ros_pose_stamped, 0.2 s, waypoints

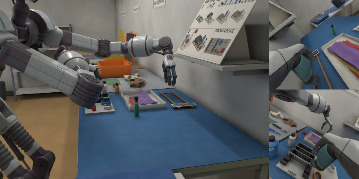R 358 288 121, 11 19 -98, 89 42 18, 25, tips 21 35 153, 30 80 155, 6 80 155. L 809 426 120, 1 -2 -100, -34 94 -2, 64, tips 22 -16 154, 30 -100 154, 6 -100 155. Base. Camera 847 -1097 455, -16 96 -25, 99 16 -2
right_pose: {position: {x: 0.3580, y: 0.2884, z: 0.1206}, orientation: {x: -0.529, y: -0.841, z: -0.111, w: 0.005}}
right_gripper: {position: 0.0245}
right_thumb: {thumb_x: 0.0212, thumb_y: 0.0355, thumb_z: 0.1532}
right_index: {index_x: 0.0297, index_y: 0.0803, index_z: 0.1546}
right_middle: {middle_x: 0.0058, middle_y: 0.0804, middle_z: 0.1546}
left_pose: {position: {x: 0.8095, y: 0.4264, z: 0.1204}, orientation: {x: -0.174, y: 0.985, z: -0.011, w: 0.006}}
left_gripper: {position: 0.0635}
left_thumb: {thumb_x: 0.0219, thumb_y: -0.0160, thumb_z: 0.1536}
left_index: {index_x: 0.0301, index_y: -0.0995, index_z: 0.1544}
left_middle: {middle_x: 0.0057, middle_y: -0.1003, middle_z: 0.1548}
base: {forward: 0.0000, left: 0.0000, turn_left: 0.000}

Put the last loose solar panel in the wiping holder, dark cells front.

right_pose: {position: {x: 0.3839, y: 0.2850, z: 0.1388}, orientation: {x: -0.580, y: -0.806, z: -0.108, w: 0.053}}
right_gripper: {position: 0.0272}
right_thumb: {thumb_x: 0.0214, thumb_y: 0.0343, thumb_z: 0.1532}
right_index: {index_x: 0.0294, index_y: 0.0814, index_z: 0.1547}
right_middle: {middle_x: 0.0055, middle_y: 0.0814, middle_z: 0.1547}
left_pose: {position: {x: 0.8177, y: 0.4127, z: 0.1150}, orientation: {x: -0.174, y: 0.985, z: -0.010, w: 0.006}}
left_gripper: {position: 0.0636}
left_thumb: {thumb_x: 0.0218, thumb_y: -0.0161, thumb_z: 0.1537}
left_index: {index_x: 0.0300, index_y: -0.0995, index_z: 0.1544}
left_middle: {middle_x: 0.0057, middle_y: -0.1004, middle_z: 0.1547}
base: {forward: 0.0005, left: 0.0003, turn_left: 0.001}
